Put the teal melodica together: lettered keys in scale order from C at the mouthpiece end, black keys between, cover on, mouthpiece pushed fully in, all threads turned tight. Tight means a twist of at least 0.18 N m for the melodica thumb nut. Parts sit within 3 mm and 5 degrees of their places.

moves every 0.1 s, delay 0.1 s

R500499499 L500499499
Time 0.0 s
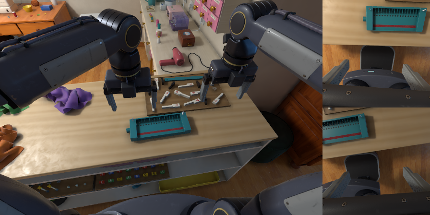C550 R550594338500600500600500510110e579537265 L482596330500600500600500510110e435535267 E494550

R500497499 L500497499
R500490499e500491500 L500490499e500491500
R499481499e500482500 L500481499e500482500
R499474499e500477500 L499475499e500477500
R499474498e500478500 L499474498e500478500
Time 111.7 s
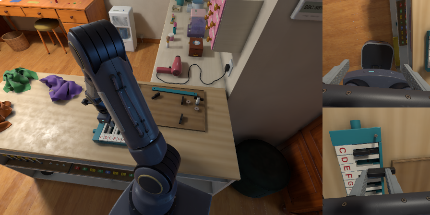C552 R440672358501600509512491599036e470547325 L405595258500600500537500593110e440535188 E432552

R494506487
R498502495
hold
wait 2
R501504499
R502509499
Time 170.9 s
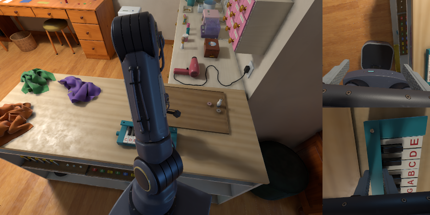C552 R498680356498600501489501401025e489547333 L405595258500600500537500593110e439535188 E432552

hold
hold
R500496499
R500487499
R500482499
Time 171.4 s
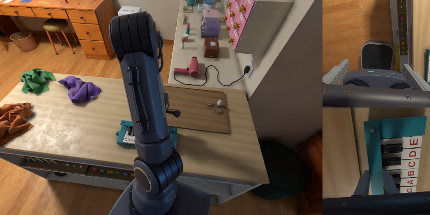C552 R498678355499600501489501401025e488546332 L405595258500600500537500593110e439535188 E432552

R500484499
R500490499
R500495499
hold
hold
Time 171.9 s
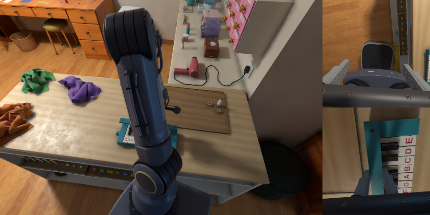C552 R498673355500600501489501401025e488542326 L405595258500600500537500593110e439535188 E432552

R501502499
R501505499
R501506499
R500506499500501500500
R500507499
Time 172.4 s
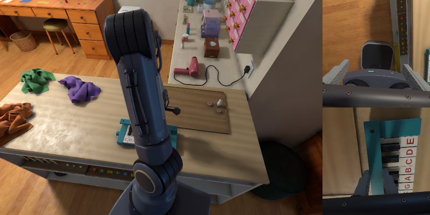C552 R498675355500600501489501401025e488544328 L405595258500600500537500593110e439535188 E432552

R500509499500500500500
R501510499
R501509499
R500507499
R500507499
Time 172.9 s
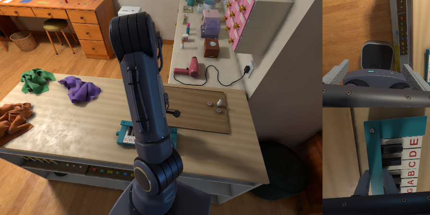C552 R498680355499600501488501401025e488547333 L405595258500600500537500593110e439535188 E432552

hold
R500508499
hold
hold
R500497499
R500487499
